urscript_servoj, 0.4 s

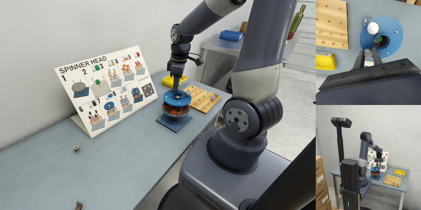R joints 19 17 109 0 54 135, 375 -109 957, 0 0 -100, -44 90 0, 24. Torso joints 492. Base. Camera 43 424 1314, 51 -62 -60, -76 -65 3
servoj([0.3343, 0.3031, 1.9021, 0.0015, 0.9357, 2.3503])
rq_move(198)
set_torso([0.492])
set_base([0.000, 0.000, 0.0000])

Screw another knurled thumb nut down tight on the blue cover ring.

servoj([0.3332, 0.3064, 1.9024, 0.0011, 0.9325, 2.3599])
rq_move(175)
set_base([0.000, 0.000, -0.0001])
